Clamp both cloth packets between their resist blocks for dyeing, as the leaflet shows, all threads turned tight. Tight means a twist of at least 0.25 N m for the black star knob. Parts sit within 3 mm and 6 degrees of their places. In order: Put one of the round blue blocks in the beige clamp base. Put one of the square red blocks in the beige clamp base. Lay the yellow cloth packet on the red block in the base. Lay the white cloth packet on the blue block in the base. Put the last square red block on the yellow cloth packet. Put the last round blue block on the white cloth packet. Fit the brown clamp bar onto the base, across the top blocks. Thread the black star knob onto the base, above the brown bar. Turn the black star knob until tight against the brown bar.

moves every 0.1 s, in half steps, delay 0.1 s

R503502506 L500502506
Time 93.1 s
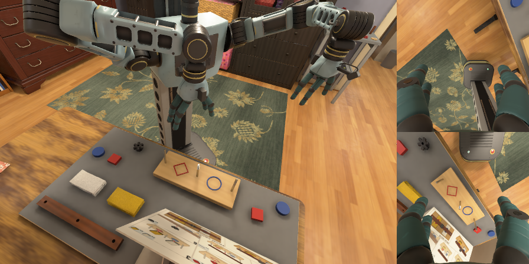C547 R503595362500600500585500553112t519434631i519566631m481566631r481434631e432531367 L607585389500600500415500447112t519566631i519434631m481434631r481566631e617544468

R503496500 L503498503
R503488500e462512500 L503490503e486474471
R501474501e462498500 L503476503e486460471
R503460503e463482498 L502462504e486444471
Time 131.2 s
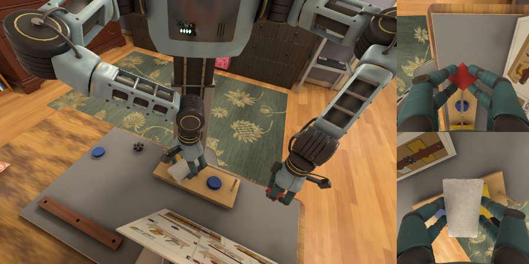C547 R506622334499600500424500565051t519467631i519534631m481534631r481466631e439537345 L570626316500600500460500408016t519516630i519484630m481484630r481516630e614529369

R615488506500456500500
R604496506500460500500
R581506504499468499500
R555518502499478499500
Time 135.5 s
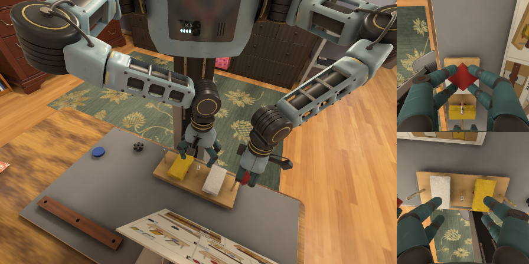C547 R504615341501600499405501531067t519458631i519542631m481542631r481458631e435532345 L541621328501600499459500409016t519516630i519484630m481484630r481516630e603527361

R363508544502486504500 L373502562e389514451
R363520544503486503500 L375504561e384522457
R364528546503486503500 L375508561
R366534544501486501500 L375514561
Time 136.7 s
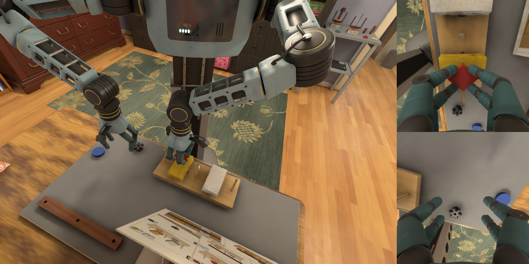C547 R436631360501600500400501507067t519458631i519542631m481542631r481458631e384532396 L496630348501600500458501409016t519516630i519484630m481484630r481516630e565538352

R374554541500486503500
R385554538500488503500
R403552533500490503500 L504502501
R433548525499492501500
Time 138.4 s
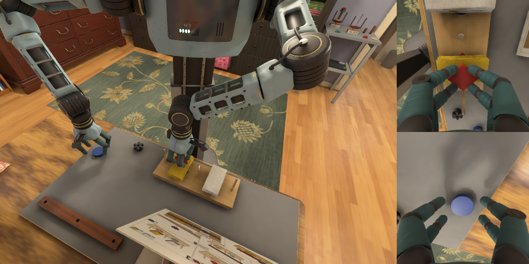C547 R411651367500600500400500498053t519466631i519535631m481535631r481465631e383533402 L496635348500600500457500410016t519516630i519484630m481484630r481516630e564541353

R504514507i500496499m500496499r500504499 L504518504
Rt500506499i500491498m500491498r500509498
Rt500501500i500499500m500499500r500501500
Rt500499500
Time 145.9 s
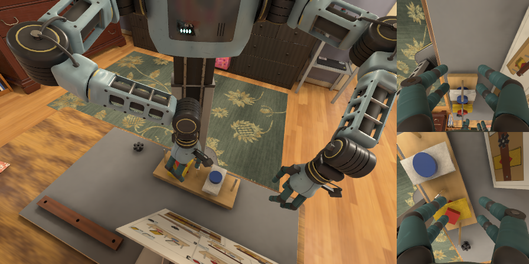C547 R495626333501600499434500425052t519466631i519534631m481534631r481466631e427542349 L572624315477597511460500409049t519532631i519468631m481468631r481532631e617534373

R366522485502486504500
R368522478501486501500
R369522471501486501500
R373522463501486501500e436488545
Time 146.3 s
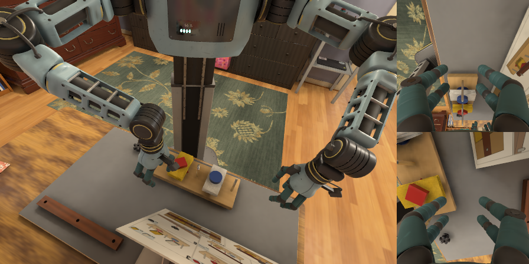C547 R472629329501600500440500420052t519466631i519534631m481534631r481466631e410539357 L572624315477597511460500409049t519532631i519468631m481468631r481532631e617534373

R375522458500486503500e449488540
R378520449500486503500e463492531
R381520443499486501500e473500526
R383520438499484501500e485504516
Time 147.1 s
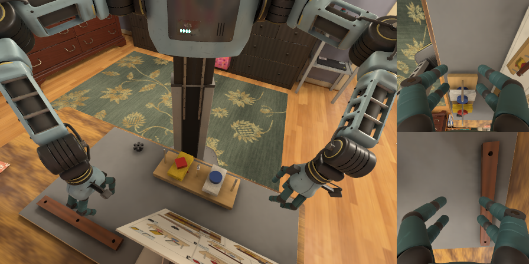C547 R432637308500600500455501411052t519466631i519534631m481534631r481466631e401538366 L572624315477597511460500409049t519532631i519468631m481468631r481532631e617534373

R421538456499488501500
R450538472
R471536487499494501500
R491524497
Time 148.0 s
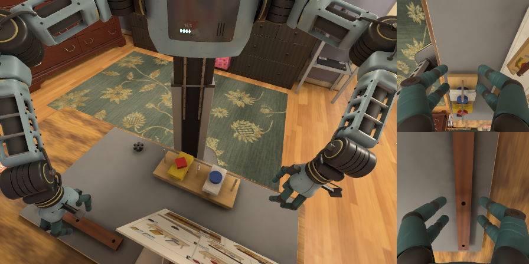C547 R420645301500600500460500408052t519466631i519534631m481534631r481466631e404543364 L572624315477597511460500409049t519532631i519468631m481468631r481532631e617534373

hold
R503510506t500503500i500496500m500496500r500504500
R503522506t500506499i500490499m500491499r500510499
R503532506t500503500i500496500m500496500r500504500
R503534506t500499500i500502500m500502500r500498500
R502528507m500505501
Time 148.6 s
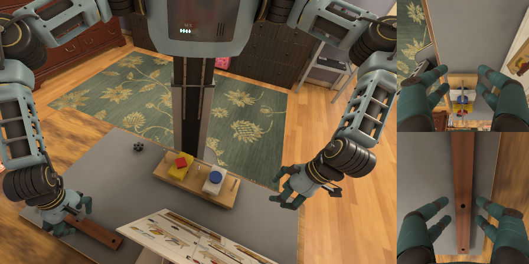C547 R420650301500600500460500408042t519470631i519528630m481528630r481472631e407546362 L572624315477597511460500409049t519532631i519468631m481468631r481532631e617534373

R502520507
hold
R503502506
hold
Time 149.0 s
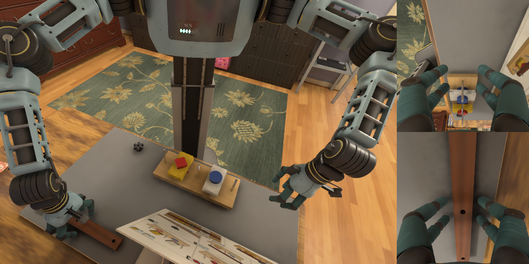C547 R420653301500600500460500408049t519467631i519533631m481533631r481467631e408548362 L572624315477597511460500409049t519532631i519468631m481468631r481532631e617534373

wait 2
R503496508
hold
Rt500512500i500488500m500488500r500512500
hold
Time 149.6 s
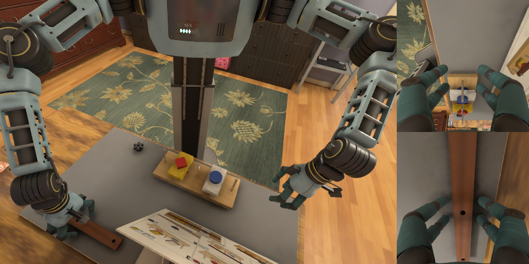C547 R420653301500600500460500408046t519469631i519532631m481532631r481469631e408548362 L572624315477597511460500409049t519532631i519468631m481468631r481532631e617534373

Rt500512500i500488500m500488500r500512500
Rt500503499i500496499m500495498r500504499
Rt500509497i500487496m500486495r500513496
Rt500516493i500475490m500475489r500524490
Rt500521491i500469486m500469486r500530486
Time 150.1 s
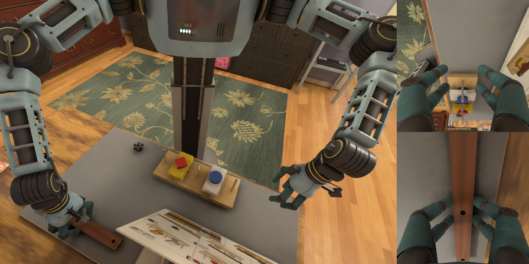C547 R420654301500600500460500408027t519479630i519522630m481522630r481479630e408548362 L572624315477597511460500409049t519532631i519468631m481468631r481532631e617534373

hold
R503490506t500519492
R502478507t500518493
R506460511
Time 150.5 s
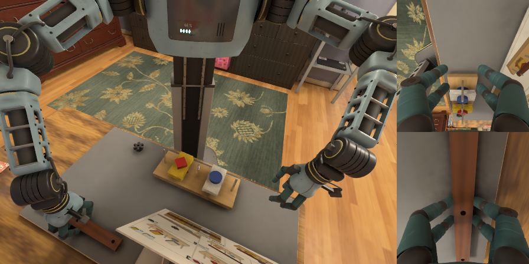C547 R420653301500600500460500408026t519480630i519522630m481521630r481479630e408548362 L572624315477597511460500409049t519532631i519468631m481468631r481532631e617534373

R512442522
R525430540
R542424566
R557428589
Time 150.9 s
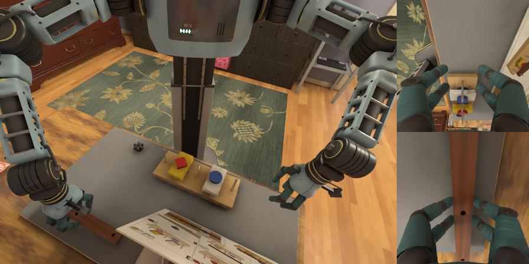C547 R423643306500600499460500408026t519480630i519522630m481521630r481479630e401541366 L572624315477597511460500409049t519532631i519468631m481468631r481532631e617534373

R567440604
R573454612e473478529
R578464616e480486525
R583470616e488492516
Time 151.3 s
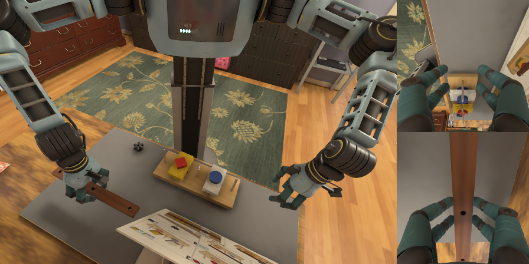C547 R434634322500600499460499408026t519480630i519522630m481521630r481479630e394535374 L572624315477597511460500409049t519532631i519468631m481468631r481532631e617534373

R590472612e496496504
R600474601e508504488
R611472590
R620472574
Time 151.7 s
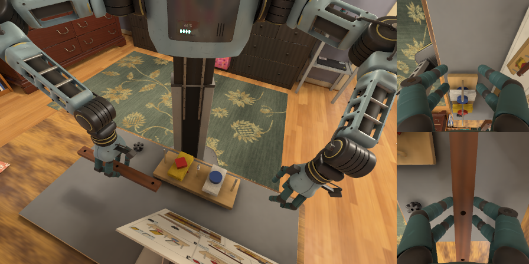C547 R450629339500600499460499408026t519480630i519522630m481521630r481479630e394535374 L572624315477597511460500409049t519532631i519468631m481468631r481532631e617534373

R627472558
R631472538
R635474522
R639474507
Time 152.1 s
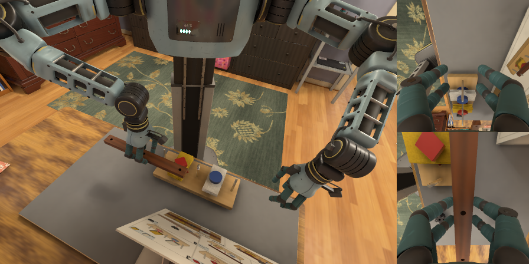C547 R471624346500600500460500408026t519480630i519522630m481521630r481479630e404538362 L572624315477597511460500409049t519532631i519468631m481468631r481532631e617534373

R640476497e599510429
R640478488e608508437
R639482482
R631490483
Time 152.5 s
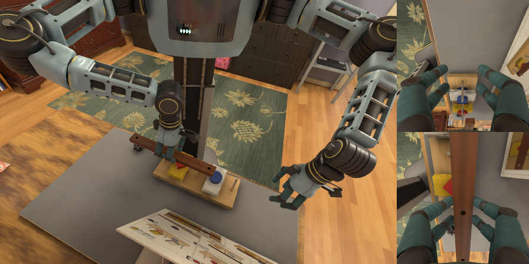C547 R494620344499600500460500408026t519480630i519522630m481521630r481479630e424540350 L572624315477597511460500409049t519532631i519468631m481468631r481532631e617534373

R618502485
R592514490
R559526495
R531528499
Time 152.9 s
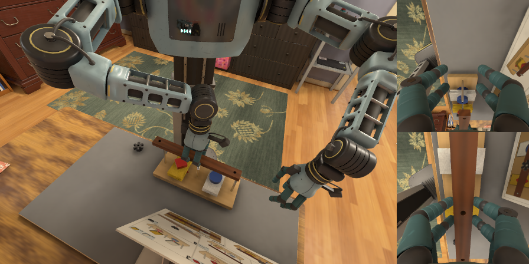C547 R510622342499600501460500408026t519480630i519522630m481521630r481479630e440543346 L572624315477597511460500409049t519532631i519468631m481468631r481532631e617534373

R511520500
hold
hold
hold
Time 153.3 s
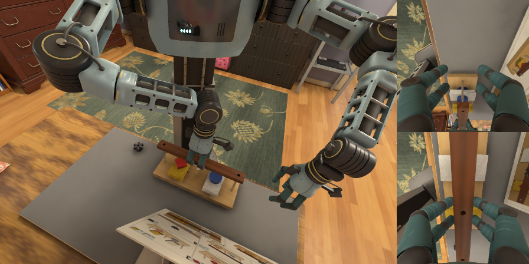C547 R512624341500600500460500408026t519480630i519522630m481521630r481479630e442545346 L572624315477597511460500409049t519532631i519468631m481468631r481532631e617534373

hold
R503508503
R500514503500498500500
R500520503
R500520503
R503520503499498501500
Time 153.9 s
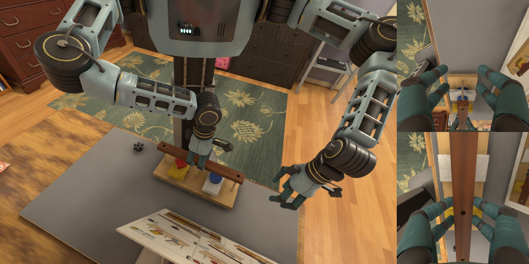C547 R512626341500600500461500408026t519480630i519522630m481521630r481479630e442546346 L572624315477597511460500409049t519532631i519468631m481468631r481532631e617534373

R503518503
hold
hold
hold
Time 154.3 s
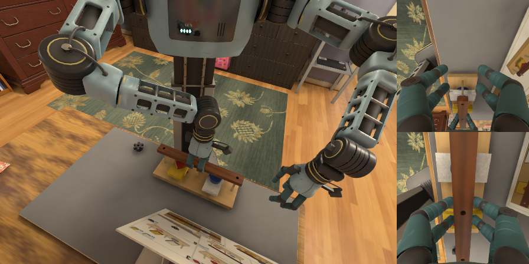C547 R512629341500600500461500408026t519480630i519522630m481521630r481479630e442547346 L572624315477597511460500409049t519532631i519468631m481468631r481532631e617534373

hold
R502512504
R502524504
R502534504
R503534503
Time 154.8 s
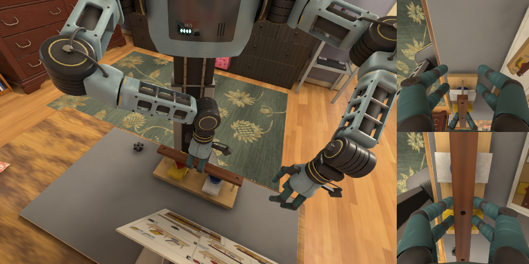C547 R512631341500600500461500408026t519480630i519522630m481521630r481479630e443548347 L572624315477597511460500409049t519532631i519468631m481468631r481532631e617534373

R503526503
R503518503i500470485
R502510504
hold
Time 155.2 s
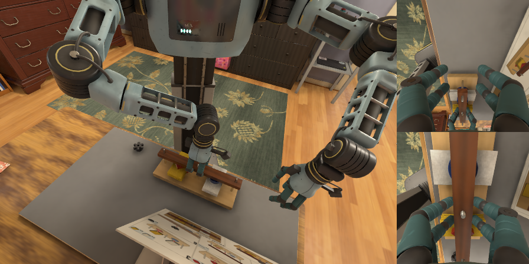C547 R512635341500600500462500408025t519480630i519521630m481521630r481479630e444550347 L572624315477597511460500409049t519532631i519468631m481468631r481532631e617534373

R500504503
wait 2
Rt500509498i500484495m500485495r500515495
R500502503t500501500i500501500m500501500r500501500
R500498503t500498500i500502500m500502500r500498500
R500496503t500496500i500504500m500504500r500496500
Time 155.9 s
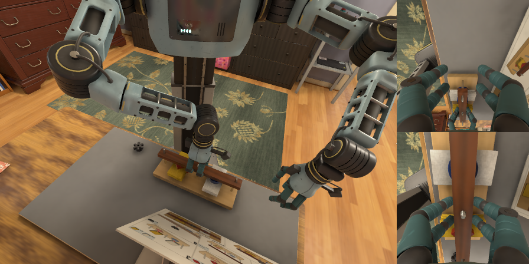C547 R512635341500600500462500408029t519478630i519524630m481523631r481478630e444550347 L572624315477597511460500409049t519532631i519468631m481468631r481532631e617534373

R500486503t500492500i500507500m500507500r500492500
R497474503500498500500t500491500i500508500m500508500r500491500
R480454498500490500500t500494500i500505500m500506500r500494500
R457444493500482500500t500497501
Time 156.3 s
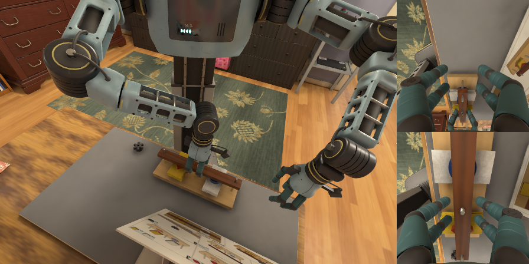C547 R511631341500600500463500407044t519470630i519530630m481530631r481470630e442548347 L572624315477597511460500409049t519532631i519468631m481468631r481532631e617534373

R424450484500472500500
R400468478501464501500i500500501
R384490474501460501500r500500501
R379506474501460501500
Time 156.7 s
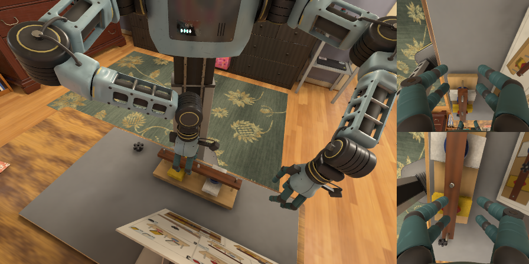C547 R496624337501600500481500402046t519469631i519531631m481531631r481469631e427541349 L572624315477597511460500409049t519532631i519468631m481468631r481532631e617534373

R378516484501460501500
R377522497500460503500
R380526520500458503500
R387528542500458503500
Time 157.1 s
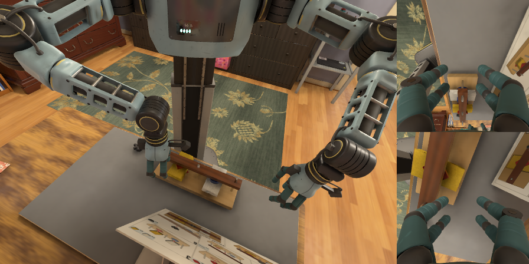C547 R475627335501600500504500400046t519469631i519531631m481531631r481469631e411538357 L572624315477597511460500409049t519532631i519468631m481468631r481532631e617534373

R402526570500458503500
R418526591500460500500
R437524608501460501500e440492564
R450526618501460501500e447504568
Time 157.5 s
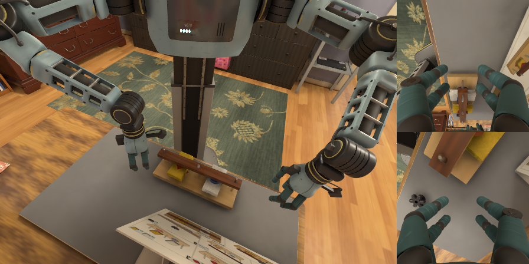C547 R460632348501600499528499404046t519469631i519531631m481531631r481469631e398537369 L572624315477597511460500409049t519532631i519468631m481468631r481532631e617534373

R459528623501460501500e452512572
R463534622501460501500e456524579
R467540609501464501500
R473544590500470503500
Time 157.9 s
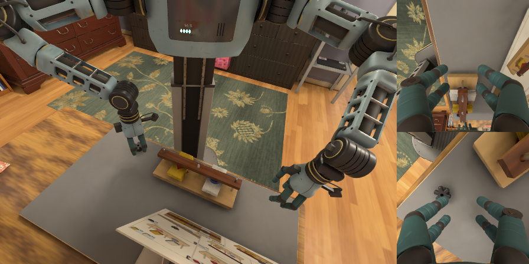C547 R453637367501600500549499413046t519469631i519531631m481531631r481469631e391540380 L572624315477597511460500409049t519532631i519468631m481468631r481532631e617534373

R482544563501478501500e490518531
R493542537501486501500
R499530518
R502516510
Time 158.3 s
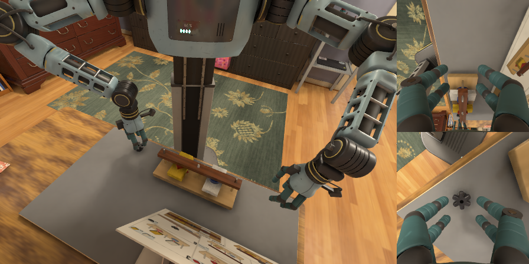C547 R450643375500600500557500418046t519469631i519531631m481531631r481469631e390544384 L572624315477597511460500409049t519532631i519468631m481468631r481532631e617534373

hold
hold
R502514504500498500500
R503528503500496500500
R503538503
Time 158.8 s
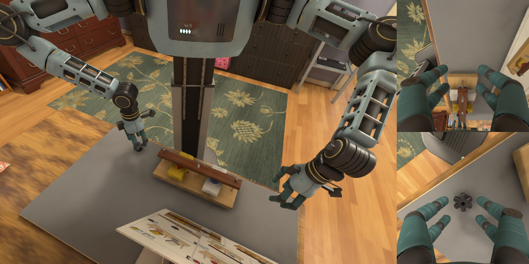C547 R450645375500600500558500418046t519469631i519531631m481531631r481469631e391545383 L572624315477597511460500409049t519532631i519468631m481468631r481532631e617534373

R502538504499496501500
R503532506
R503524506
R503516506
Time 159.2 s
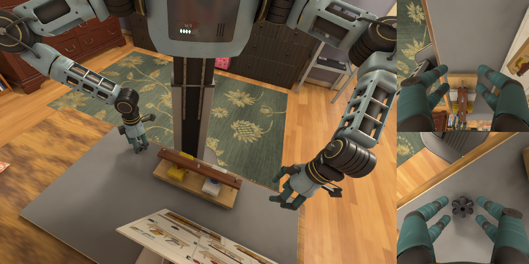C547 R450650375500600500559500420046t519469631i519531631m481531631r481469631e393548381 L572624315477597511460500409049t519532631i519468631m481468631r481532631e617534373

hold
hold
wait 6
Rt499512500i500488500m500489501r500512500
hold
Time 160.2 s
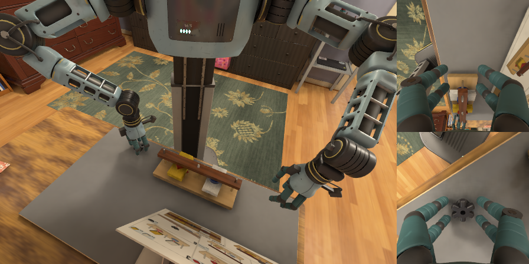C547 R450652375500600500559500420045t519469631i519531631m481531631r481469631e393548381 L572624315477597511460500409049t519532631i519468631m481468631r481532631e617534373

R503502506t500512500i500488500m500488501r500512500
Rm500494500
Rt500504499i500494498m500495498r500505498
Rt500508497i500486495m500487495r500513495
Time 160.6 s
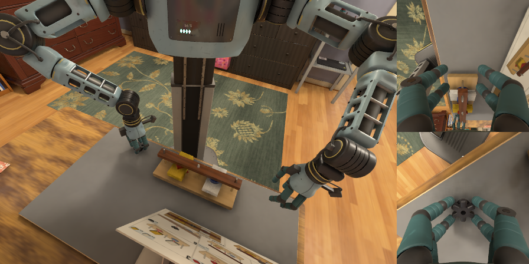C547 R450652375500600499559500420027t519479632i519523632m481523632r481478632e393548381 L572624315477597511460500409049t519532631i519468631m481468631r481532631e617534373

Rt500513495i500479491m500480492r500520492
Rt500514494i500478491m500480492r500521492
R503496503
R504484504t499512495
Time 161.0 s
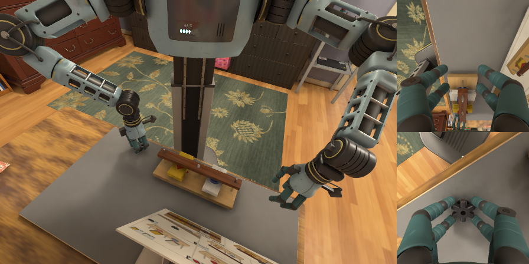C547 R450652375500600500559500420024t519480631i519521631m481521631r481479631e393548381 L572624315477597511460500409049t519532631i519468631m481468631r481532631e617534373

R511466500500498500500
R522448494500494500500
R542430482500490500500
R564416469500486500500
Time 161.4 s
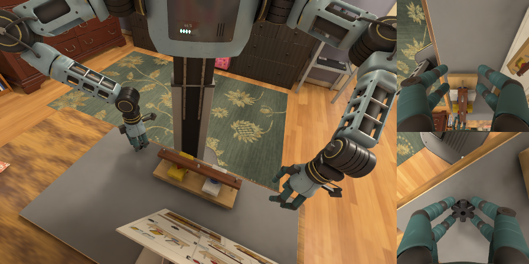C547 R452645374500600499561500421025t519480630i519521631m481521631r481479631e392546381 L572624315477597511460500409049t519532631i519468631m481468631r481532631e617534373

R582410462501484501500
R593408456501482501500
R597410454501480501500
R600412451500480500500
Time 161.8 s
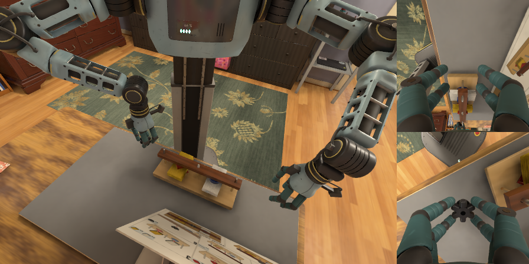C547 R464630367500600500568500426025t519480630i519521631m481521631r481479631e398544370 L572624315477597511460500409049t519532631i519468631m481468631r481532631e617534373

R602414450500480500500
R602416450500480500500e567468428
R606420448500480500500
R609426448500480500500
